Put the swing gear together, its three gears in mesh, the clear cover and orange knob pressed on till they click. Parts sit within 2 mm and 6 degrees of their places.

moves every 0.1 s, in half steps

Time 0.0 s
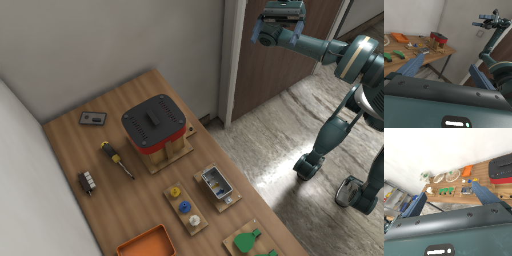C559 R550664420460528413419534548110e567720492 L635702341409507541539483590110e713768323

hold
B501499500
B505496500
B509491500
B514486500
B519481500
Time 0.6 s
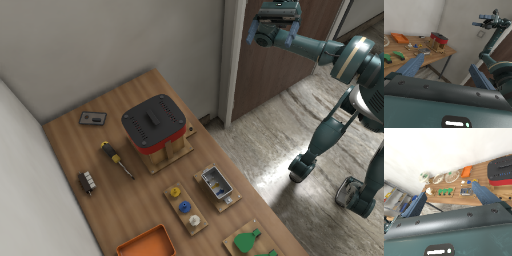C559 R545664420460528413419534548110e562720492 L631702340409507541539483590110e709768322

B523478500
B527474500
B530471500
B533468500
B535466500
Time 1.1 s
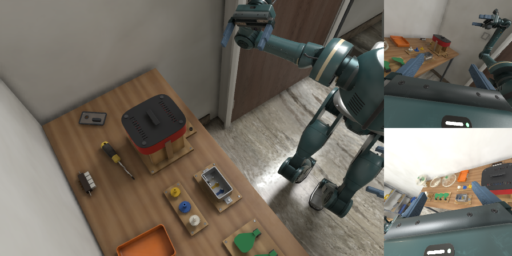C559 R525664418460528413419534548110e542720489 L611702338409507541539483590110e689768320

B537464500
B539462500
B540461499
B540461499
B539461500
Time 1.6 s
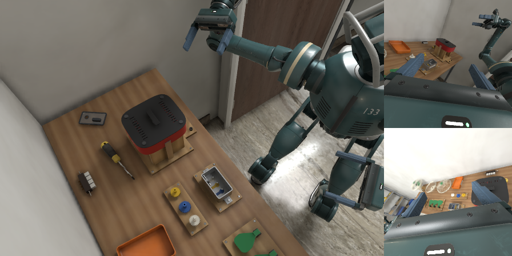C559 R496664414460528413419534548110e514720486 L582702335409507541540483590110e660768317

B539462500
B538464500
B535466500
B533468500
B530471500
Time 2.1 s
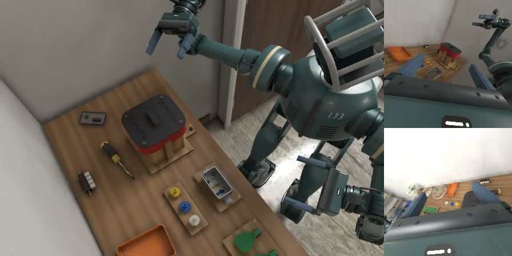C559 R470664411460528413419534548110e487720483 L555702331409507541540483590110e633768314

B527474500
B523478500
B518482500
B514486500
B510490500
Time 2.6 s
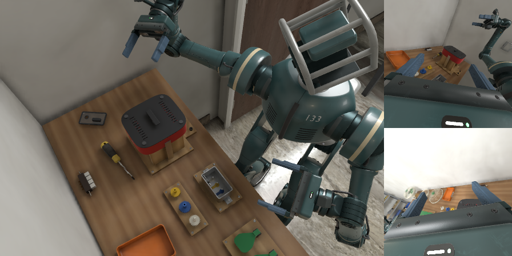C559 R454664409460528413419534548110e471720481 L539702330409507541540483590110e617768312

hold
hold
hold
hold
hold
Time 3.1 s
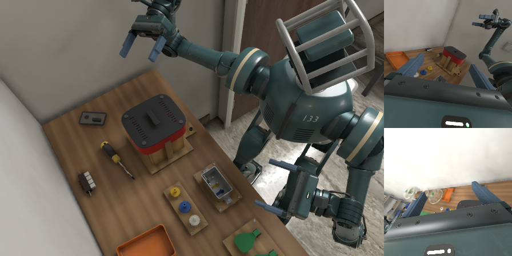C559 R452664409460528413419534548110e469720481 L538702329409507541540483590110e616768311

hold
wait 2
R500502498
R501504494502498498500
R500508490503496497500e497500495
R501510488503496497500e494504491
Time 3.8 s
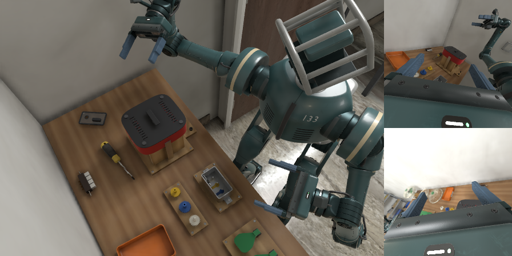C559 R452665408461530413419534548110e469720481 L538702329409507541540483590110e616768311

R502514482503496495500e492504488
R503516478505494495500e494496489
R503518474508492493500e492498488
R506520473509490494500e491498486
R509522469509490494500e490496481
